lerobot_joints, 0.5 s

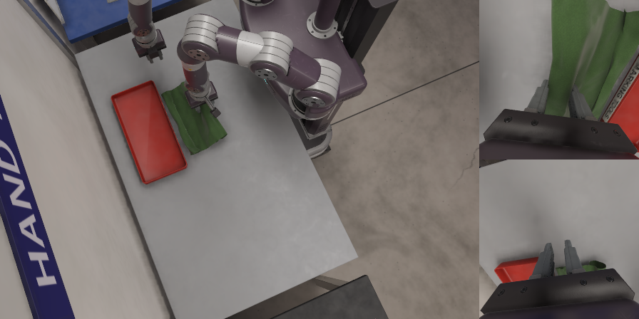R joints 5 43 27 98 -1 12 -95, 425 -224 76, 1 0 -100, -100 0 -1, 24. L joints -36 54 17 107 1 3 -54, 332 -8 38, -1 0 -100, 100 2 -1, 40. Torso joints 794. Base. Camera 402 517 1462, -7 -21 -98, -92 39 -1
{"right_j1.pos": 5.4, "right_j2.pos": 43.0, "right_j3.pos": 26.6, "right_j4.pos": 97.6, "right_j5.pos": -0.5, "right_j6.pos": 12.4, "right_j7.pos": -94.8, "right_grip.pos": 25, "left_j1.pos": -35.9, "left_j2.pos": 53.7, "left_j3.pos": 17.3, "left_j4.pos": 106.6, "left_j5.pos": 1.0, "left_j6.pos": 2.8, "left_j7.pos": -54.0, "left_grip.pos": 43, "t1.pos": 794.4, "forward.pos": 0.0, "left.pos": 0.0, "turn_left.pos": 0.0}

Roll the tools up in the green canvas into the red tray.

{"right_j1.pos": 5.4, "right_j2.pos": 43.0, "right_j3.pos": 26.6, "right_j4.pos": 97.6, "right_j5.pos": -0.6, "right_j6.pos": 12.4, "right_j7.pos": -94.8, "right_grip.pos": 25, "left_j1.pos": -30.0, "left_j2.pos": 54.7, "left_j3.pos": 11.5, "left_j4.pos": 98.1, "left_j5.pos": 0.1, "left_j6.pos": 15.9, "left_j7.pos": -59.6, "left_grip.pos": 35, "t1.pos": 794.5, "forward.pos": 0.0, "left.pos": 0.0, "turn_left.pos": 0.0}
